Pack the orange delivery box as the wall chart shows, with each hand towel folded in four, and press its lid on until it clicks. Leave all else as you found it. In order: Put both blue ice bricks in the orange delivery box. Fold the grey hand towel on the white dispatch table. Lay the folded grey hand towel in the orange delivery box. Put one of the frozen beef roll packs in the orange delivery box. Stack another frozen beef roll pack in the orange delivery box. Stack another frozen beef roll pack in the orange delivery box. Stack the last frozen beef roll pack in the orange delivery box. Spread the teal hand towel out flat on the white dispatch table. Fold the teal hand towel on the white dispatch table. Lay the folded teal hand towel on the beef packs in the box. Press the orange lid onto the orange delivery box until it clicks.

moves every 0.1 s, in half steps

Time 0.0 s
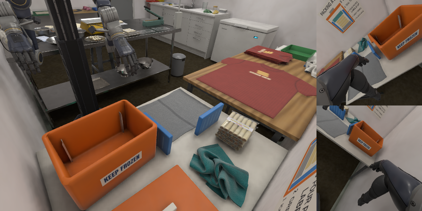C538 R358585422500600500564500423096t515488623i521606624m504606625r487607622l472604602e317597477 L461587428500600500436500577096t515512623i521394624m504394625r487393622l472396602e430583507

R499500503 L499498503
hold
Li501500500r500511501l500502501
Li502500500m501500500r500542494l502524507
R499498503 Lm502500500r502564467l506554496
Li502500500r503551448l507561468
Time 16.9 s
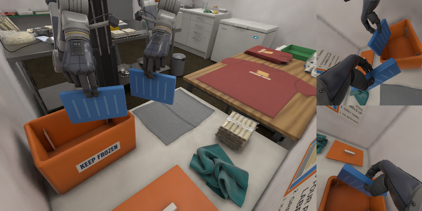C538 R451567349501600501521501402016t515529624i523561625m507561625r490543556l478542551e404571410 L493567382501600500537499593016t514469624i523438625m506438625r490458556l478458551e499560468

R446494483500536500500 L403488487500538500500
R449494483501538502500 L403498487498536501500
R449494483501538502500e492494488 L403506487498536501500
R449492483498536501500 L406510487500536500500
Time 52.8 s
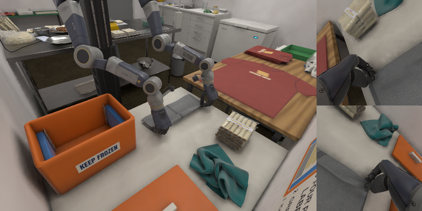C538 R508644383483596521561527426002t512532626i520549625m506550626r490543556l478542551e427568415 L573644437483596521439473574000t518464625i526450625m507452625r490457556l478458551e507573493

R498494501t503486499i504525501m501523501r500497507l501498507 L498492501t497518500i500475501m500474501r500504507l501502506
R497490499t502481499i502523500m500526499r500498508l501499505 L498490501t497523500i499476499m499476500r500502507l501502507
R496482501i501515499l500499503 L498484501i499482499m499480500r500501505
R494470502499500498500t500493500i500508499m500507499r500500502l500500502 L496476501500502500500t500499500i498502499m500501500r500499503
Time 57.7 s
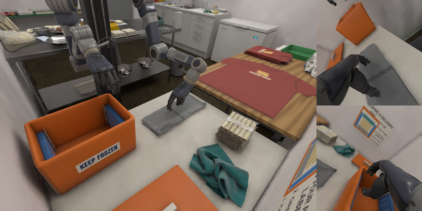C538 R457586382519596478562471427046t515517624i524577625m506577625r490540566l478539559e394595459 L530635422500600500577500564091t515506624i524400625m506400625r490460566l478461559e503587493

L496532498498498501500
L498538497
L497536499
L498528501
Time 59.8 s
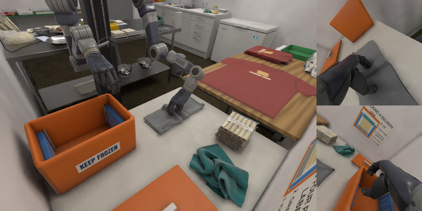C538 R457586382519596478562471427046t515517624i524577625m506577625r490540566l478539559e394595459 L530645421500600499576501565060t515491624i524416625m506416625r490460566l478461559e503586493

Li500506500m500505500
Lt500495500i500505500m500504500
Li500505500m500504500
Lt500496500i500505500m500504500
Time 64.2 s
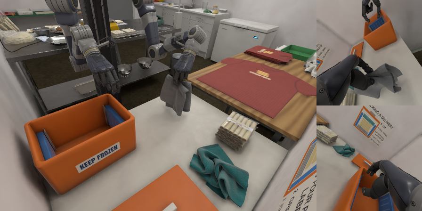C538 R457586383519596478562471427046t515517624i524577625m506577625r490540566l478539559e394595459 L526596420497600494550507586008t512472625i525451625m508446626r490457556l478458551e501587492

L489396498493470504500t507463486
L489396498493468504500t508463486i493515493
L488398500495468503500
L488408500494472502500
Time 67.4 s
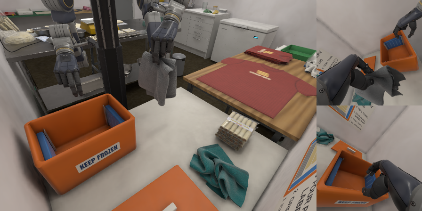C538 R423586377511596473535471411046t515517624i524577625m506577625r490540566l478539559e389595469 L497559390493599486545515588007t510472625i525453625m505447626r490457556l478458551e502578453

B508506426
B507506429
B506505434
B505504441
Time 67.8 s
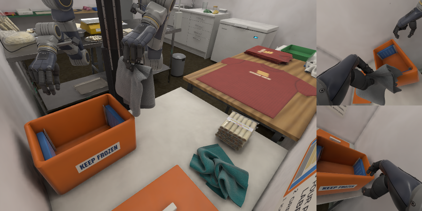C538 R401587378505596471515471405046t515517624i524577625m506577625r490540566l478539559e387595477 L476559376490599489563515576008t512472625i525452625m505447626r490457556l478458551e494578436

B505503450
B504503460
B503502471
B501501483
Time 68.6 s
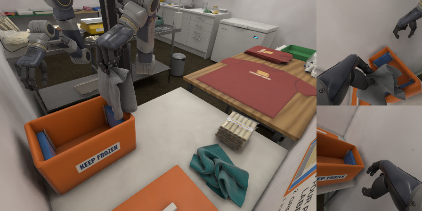C538 R386586383501596471501471404046t515517624i524577625m506577625r490540566l478539559e386595482 L460559370489599490573515567008t513472625i525452625m505448626r490457556l478458551e487578427

hold
hold
hold
hold
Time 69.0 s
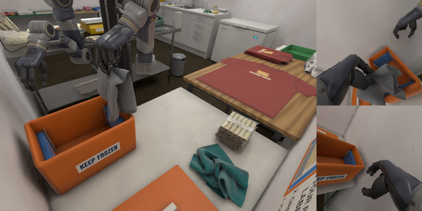C538 R386587383501596471501471404046t515517624i524577625m506577625r490540566l478539559e386595482 L460559369488599490573515567008t513473625i525452625m505448626r490457556l478458551e487578427

hold
hold
L489498502
L479498501500502500500
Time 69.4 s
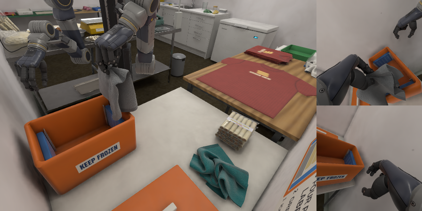C538 R386586383501596471501471404046t515517624i524577625m506577625r490540566l478539559e386595482 L459559370488599490573515567008t513473625i525452625m505448626r490457556l478458551e487578427

L472498501
L471500502499504498500
L481508503
L494520502
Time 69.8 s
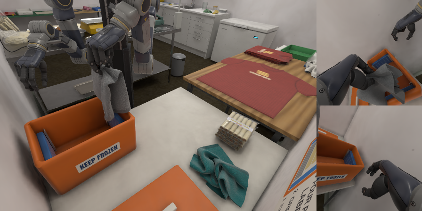C538 R386587383501596471501471404046t515517624i524577625m506577625r490540566l478539559e386595482 L454560369489599490574515566008t513473625i525452625m505448626r490457556l478458551e485579427

L499538503
L499552503
L498562501500500500500
L497566502502500499500
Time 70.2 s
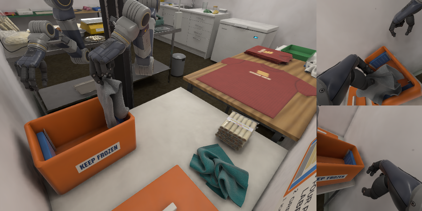C538 R386586383501596471501471404046t515517624i524577625m506577625r490540566l478539559e386595482 L454571369489599490574514566008t513473625i525452625m505448626r490457556l478458551e485584435

L497566502503500498500
L497566502502500496500
L497568502502500496500
L497568502
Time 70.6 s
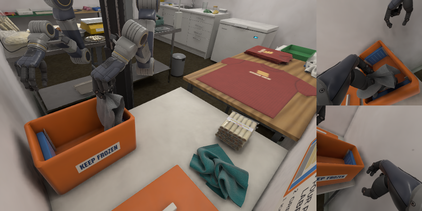C538 R386587383501596471501471404046t515517624i524577625m506577625r490540566l478539559e386595482 L453586369492599493574511566008t513473625i525452625m505448626r490457556l478458551e486589444

L497566502501502497500
L496564501502502496500
L490560495502500496500
L481554489502500496500
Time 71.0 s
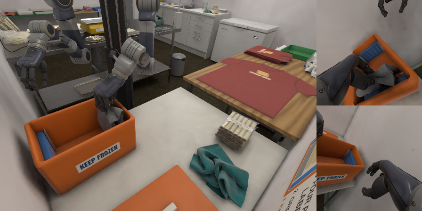C538 R386586383501596471501471404046t515517624i524577625m506577625r490540566l478539559e386595482 L452601369494600495575508566008t513473625i525452625m505448626r490457556l478458551e486592451

L469544477502500496500
L463538469502500496500
L458534465502500496500
L455534465
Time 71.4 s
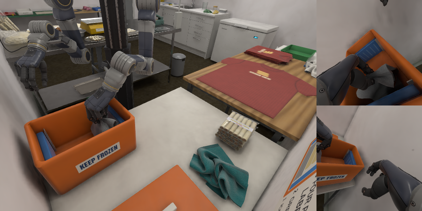C538 R386587383501596471501471404046t515517624i524577625m506577625r490540566l478539559e386595482 L444610362497600497575504566008t513473625i525453625m505448626r490457556l478458551e484590447

L457536463501500497500
L461538466502500496500
L460542469
L461546470502500499500t506461485
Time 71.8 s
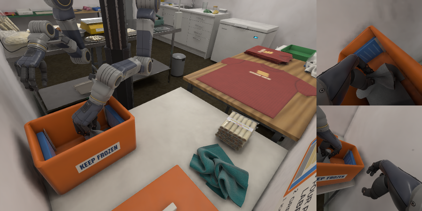C538 R386587383501596471501471404046t515517624i524577625m506577625r490540566l478539559e386595482 L435619354499600499575501566008t513473625i525453625m505448626r490457556l478458551e481587440

L465548472
L469548475
L471544478
L475540480
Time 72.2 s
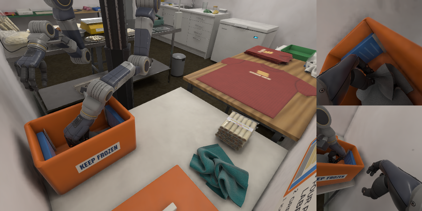C538 R386587383501596471501471404046t515517624i524577625m506577625r490540566l478539559e386595482 L427630348499600500575500566008t513473626i525453625m505448626r490457556l478458551e478583435

L481534486
L488526489499500498500
L491516494
L493510497
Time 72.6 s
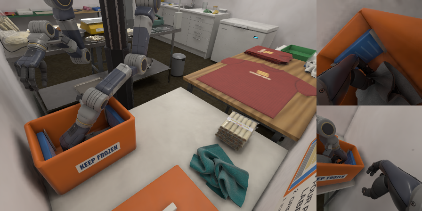C538 R386587383501596471501471404046t515517624i524577625m506577625r490540566l478539559e386595482 L424636345500600500575500566008t513473626i525453625m505448626r490457556l478458551e475581431

hold
hold
hold
L505496504
L509488506
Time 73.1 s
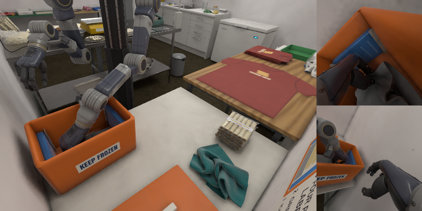C538 R386587383501596471501471404046t515517624i524577625m506577625r490540566l478539559e386595482 L424636345500600500575500566008t513473626i525453625m505448626r490457556l478458551e475580431

L515474512498500501500
L519458519
L525446524499500503500
L530438528498500504500
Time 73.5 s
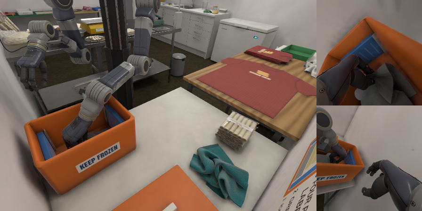C538 R386587383501596471501471404046t515517624i524577625m506577625r490540566l478539559e386595482 L428628348499600499575502566008t513473626i525453625m505448626r490457556l478458551e478584436

L532438531498500504500
L535440532
L539442534499502503500
L540444536498502504500
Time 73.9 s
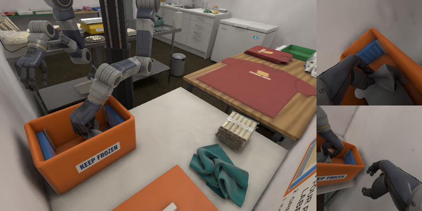C538 R386587383501596471501471404046t515517624i524577625m506577625r490540566l478539559e386595482 L435615355496600497575505566008t513473626i525452625m505448626r490457556l478458551e482588441

L541446538497500502500
L543448537497500502500
L542454539
L541460538499500503500
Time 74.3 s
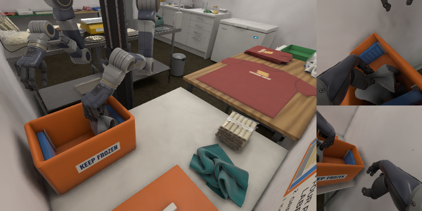C538 R386586383501596471501471404046t515517624i524577625m506577625r490540566l478539559e386595482 L445604363494600494575508566008t513473626i525452625m505448626r490457556l478458551e485590447

L536468534499500503500
L533478529
L523486521
L513490513498500501500
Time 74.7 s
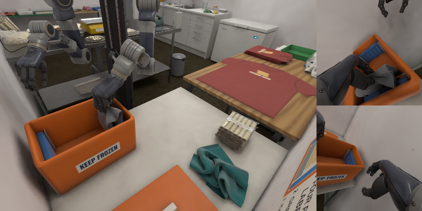C538 R386586383501596471501471404046t515517624i524577625m506577625r490540566l478539559e386595482 L451599369493600494575509566008t513473626i525452625m505448626r490457556l478458551e486592451

hold
hold
hold
hold
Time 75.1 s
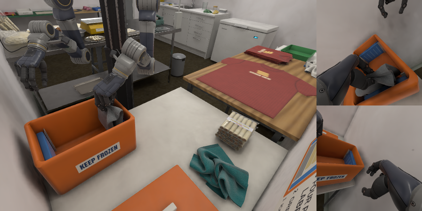C538 R386587383501596471501471404046t515517624i524577625m506577625r490540566l478539559e386595482 L452598369493599493575510566008t513473626i525452625m505448626r490457556l478458551e487592451

hold
L501500502
L499510503
L497520499502502499500
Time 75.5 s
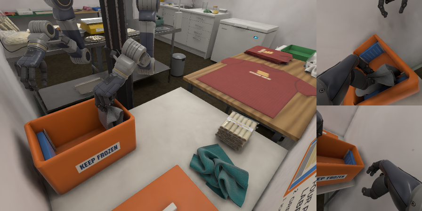C538 R386586383501596471501471404046t515517624i524577625m506577625r490540566l478539559e386595482 L452599369493599493575510566008t513473626i525452625m505448626r490457556l478458551e487592452

L487532492504502495500
L478540481506500494500
L466542474510500489500
L459542467512500485500
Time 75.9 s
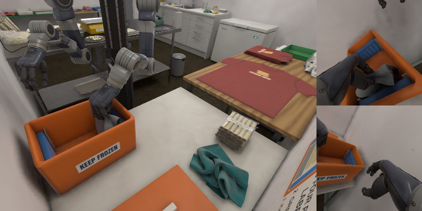C538 R386586383501596471501471404046t515517624i524577625m506577625r490540566l478539559e386595482 L448608365498600499575502566008t513473626i525452625m505448626r490457556l478458551e485591448

L455544465512500485500
L458548465512500485500
L459548467512500485500
L460550469512500485500
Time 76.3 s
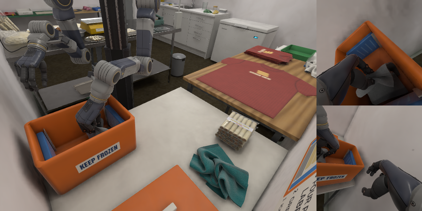C538 R386587383501596471501471404046t515517624i524577625m506577625r490540566l478539559e386595482 L439619358510599509575487565007t513473626i525453625m505449625r490457556l478458551e481585437

L460550469512500485500
L463550469512500485500
L465548472508500487500
L471544478506500491500
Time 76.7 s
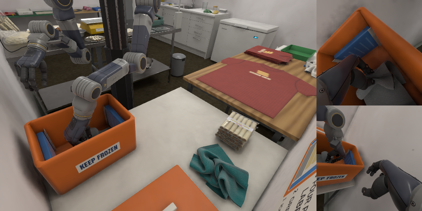C538 R386587383501596471501471404046t515517624i524577625m506577625r490540566l478539559e386595482 L431630351520596518573473563007t513474626i525454624m505449625r490457556l478458551e474576426

L479536483
L485528488
L491518494500500500500
L496512498
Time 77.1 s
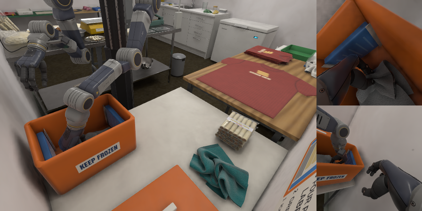C538 R386587383501596471501471404046t515517624i524577625m506577625r490540566l478539559e386595482 L427637347522596520572470563007t513474626i525454624m505449625r490457556l478458551e470570421

L498506501
hold
hold
hold
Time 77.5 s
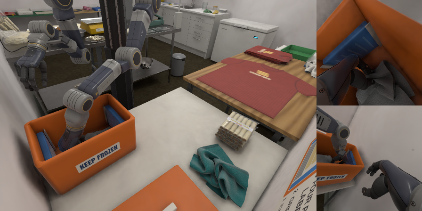C538 R386587383501596471501471404046t515517624i524577625m506577625r490540566l478539559e386595482 L426637347522596519572471563007t513474626i525454624m505449625r490457556l478458551e469569420

L502492503498500501500
L502484503497500502500
L504470502496500505500
L504452502493500507500
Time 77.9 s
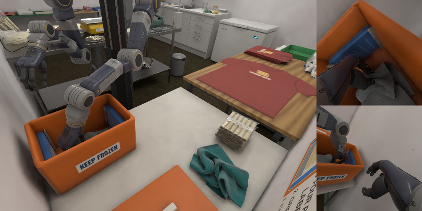C538 R386587383501596471501471404046t515517624i524577625m506577625r490540566l478539559e386595482 L427633347519597517573475564007t513474626i525454624m505449625r490457556l478458551e471572422

L505436504490500511500
L503428505490500511500
L498424501489500512500
L492424495490500514500
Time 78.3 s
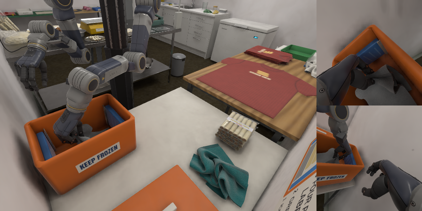C538 R386586383501596471501471404046t515517624i524577625m506577625r490540566l478539559e386595482 L426617347510599508575487565007t513473626i525453625m505449626r490457556l478458551e474576426

L486426490490500514500
L483430485490500514500
L479436483489500512500m500516491
L475444480489500512500
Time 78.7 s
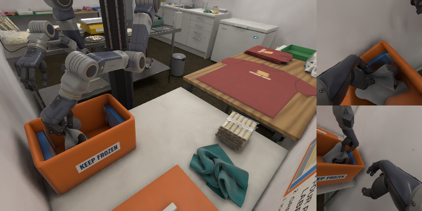C538 R386587383501596471501471404046t515517624i524577625m506577625r490540566l478539559e386595482 L422603343500600500575500566007t513473626i525453625m505448626r490457556l478458551e474575425

L472462480490500511500
L474476479492500510500
L482486483494500506500
L490492492496500505500
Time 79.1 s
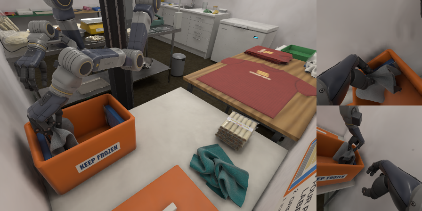C538 R386587383501596471501471404046t515517624i524577625m506577625r490540566l478539559e386595482 L416598338495600495575507566007t513472626i525452625m505448627r490457556l478458551e472572422

L496496498
hold
hold
hold
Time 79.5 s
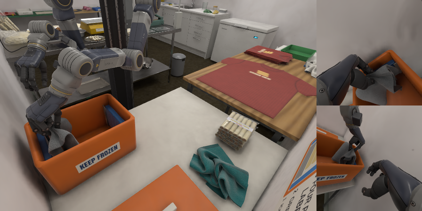C538 R386587383501596471501471404046t515517624i524577625m506577625r490540566l478539559e386595482 L416598338494600495575508566007t513472626i525452625m505448627r490457556l478458551e471572422

hold
hold
hold
hold
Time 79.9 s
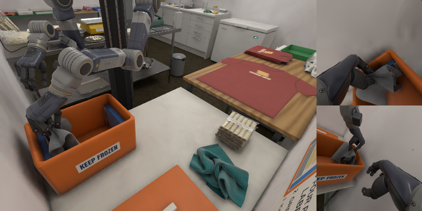C538 R386587383501596471501471404046t515517624i524577625m506577625r490540566l478539559e386595482 L416598338494600495575508566007t513472626i525452625m505448627r490457556l478458551e471572422

hold
L501496504495500503500
L503494505491500508500
L506490506487500516500
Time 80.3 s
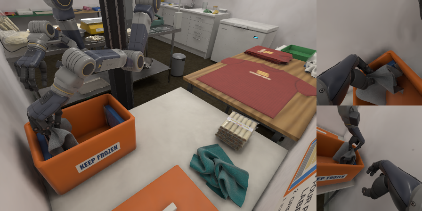C538 R386587383501596471501471404046t515517624i524577625m506577625r490540566l478539559e386595482 L416597338490599490574514565007t513472626i525452625m505448627r490457556l478458551e472574424

L507486507481502522500
L508482509479502526500
L511482510477500527500
L508484509479500526500
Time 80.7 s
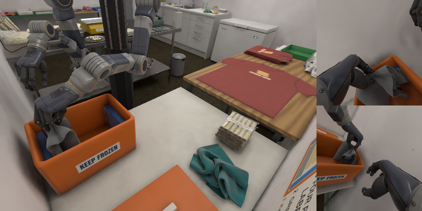C538 R386587383501596471501471404046t515517624i524577625m506577625r490540566l478539559e386595482 L417594339471592475570538561007t513471625i525452625m505447627r490457556l478458551e476582433

L507486507479500523500
L506488506483500518500
L505492504490500514500
Lt506463485
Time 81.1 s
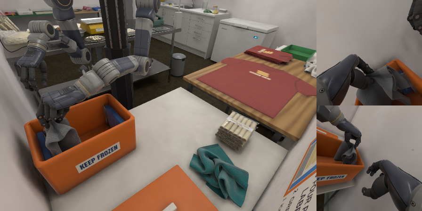C538 R386587383501596471501471404046t515517624i524577625m506577625r490540566l478539559e386595482 L417591339461585466564552556006t512471625i525452625m505447627r490457556l478458551e478586439

hold
hold
hold
L501498504
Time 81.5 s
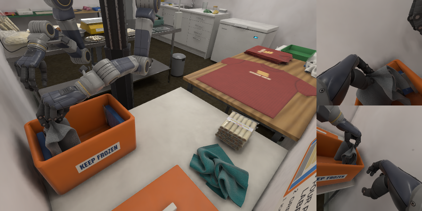C538 R386587383501596471501471404046t515517624i524577625m506577625r490540566l478539559e386595482 L417591339461585466564552556006t512471625i525452625m505447627r490457556l478458551e478586439

hold
hold
hold
L497508499
L496518498
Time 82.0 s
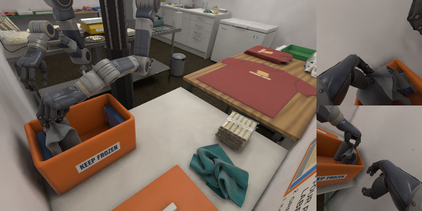C538 R386587383501596471501471404046t515517624i524577625m506577625r490540566l478539559e386595482 L417592339461585466564552556006t512471625i525452625m505447627r490457556l478458551e478586439

L497532499
L502544503
L513548513
L524546522
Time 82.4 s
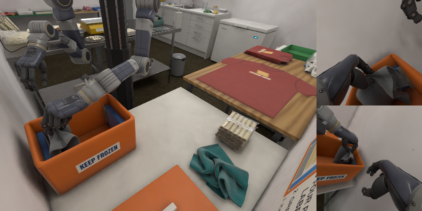C538 R386587383501596471501471404046t515517624i524577625m506577625r490540566l478539559e386595482 L418601339461585466564552556006t512471625i525452625m505447627r490457556l478458551e479587441

L534540530500500500500
L540536536502500496500
L541534538508500490500
L537536535513500484500
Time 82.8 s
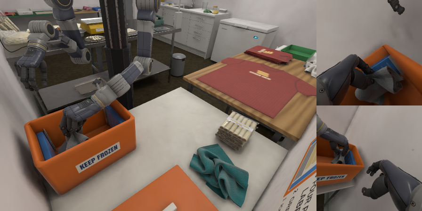C538 R386586383501596471501471404046t515517624i524577625m506577625r490540566l478539559e386595482 L426610347464588468566548558006t512471625i525452625m505447627r490457556l478458551e482591449

L536536534517500479500
L535538532522500476500
L533540529524500475500
L530544528523500473500
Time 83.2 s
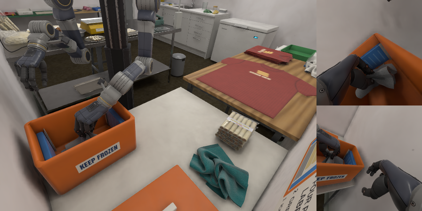C538 R386587383501596471501471404046t515517624i524577625m506577625r490540566l478539559e386595482 L434619354480596483572527564006t512472625i525453625m505448626r490457556l478458551e483591451

L526548526523500473500
L525548524521500474500
L523546521519500478500
L519542519515500483500
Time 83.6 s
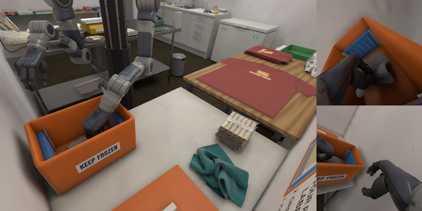C538 R386587383501596471501471404046t515517624i524577625m506577625r490540566l478539559e386595482 L441630359498600499575502566006t512473626i524454624m505449625r490457556l478458551e483591449

L514534515510502489500
L510526512
L508516509502500496500
L507510507
